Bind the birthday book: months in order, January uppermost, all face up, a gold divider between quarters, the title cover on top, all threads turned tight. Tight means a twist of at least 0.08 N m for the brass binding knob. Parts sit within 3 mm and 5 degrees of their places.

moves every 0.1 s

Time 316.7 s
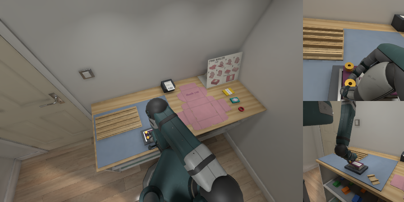C558 R496739315442582505508500600004t517534624i516562625m506544564e509616311 E526557

R503501499500502502500
hold
Rt498509497i501492498
R503501499t499503499i500497499
R502501499499498496500t500499500i500501500m500500501
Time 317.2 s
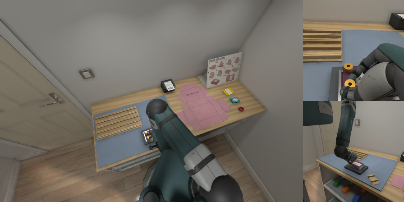C558 R496739315441580506510500600005t517533624i516562625m506545563e509617312 E526557

R500499500500488484500t500497500i500503500
R497497502501476473500
R494496501505466467500i500501500
R494497500509458467500
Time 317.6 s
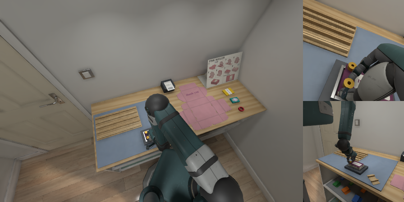C558 R496739315472596495476499597010t518530624i516565625m506545563e508605310 E526557

R494498498514455469500
R495499497518454473500t500501500i500499500
R496500495523455477500
R497501494528456480500t497499500i499501500m500499511
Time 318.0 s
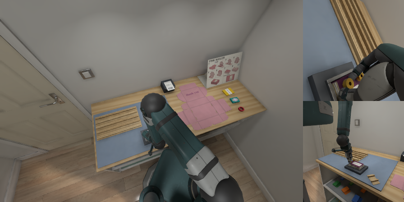C558 R495739315512598518420499560010t518531624i516566625m506545563e503601306 E526557

R499503493532460484500t498503499i500497499m500499510
R500504493533467488500t499508498i501492498m500500505
R501502495522480493500t501513497i502487497m500500497
R501500498507494498500t500499500i500501500m500500502
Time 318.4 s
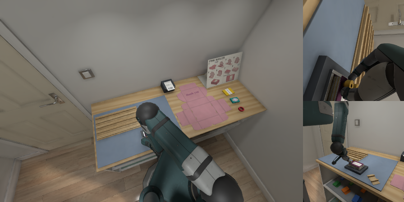C558 R495739315510578562401500515005t516534623i516563625m506544571e499613304 E526557

R500499502489509503500t500503499i500496499m500500502
R499498505475523508500t500509497i501491497m500500499
R500497507469533513500t500507498i501492498
R501498507468540516500t501508498i501492498
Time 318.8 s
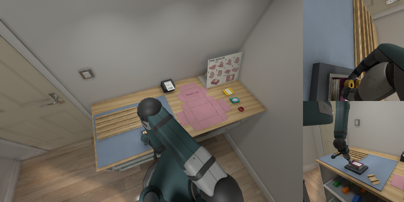C558 R495739315514593533410498544005t515534623i516563624m507543570e502603305 E526557

R503498505472544520500t501505499i500495499m500500497
R505499504478546524500t501504499i500497499m500500497
R506501502483546528500t501505499i500495499m500500497
R507502501487545531500t501506498i501493498m500500497
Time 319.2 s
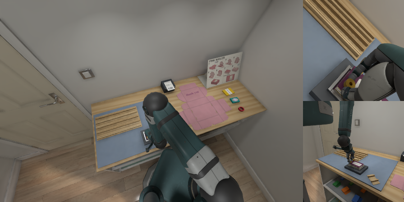C558 R495739315486599495459499591005t515534623i516564625m507543567e507602309 E526557

R507503499492542536500t501508498i501491498m500500497
R508504498496537537500t501506498i501492498m500500498
R506502498499521524500t500502499i500498499m500500501
R502500499500505506500t500499500i500502500
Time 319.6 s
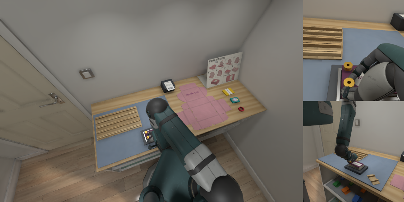C558 R496739315442582505509500600005t516534623i516563625m507543564e509616311 E526557

R499498500500489487500t500498500
R496496502502475473500m500500501
R494496502505465467500
R494497500509459467500
